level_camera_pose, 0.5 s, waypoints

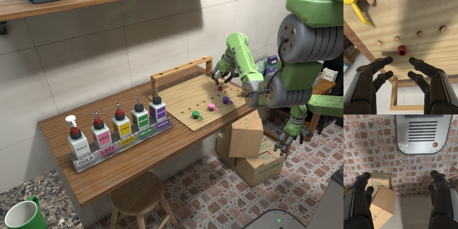R 553 872 929, 0 100 0, -85 0 -53, 126, tips 18 -74 147, 18 74 147, -18 74 147, -18 -74 147. L 228 612 1155, -16 91 39, -93 -1 -38, 34, tips 18 25 147, 18 -25 147, -18 -25 146, -18 25 146. Base. Camera 1584, -2 58 81, 100 3 0
R638718482500600500415500447126t500500500i500500500m500500500r500500500 L557653539484591539407499462034t500500500i500500500m500500500r500500500 B500500500

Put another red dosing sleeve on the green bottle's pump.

L556661539485591539407500462033
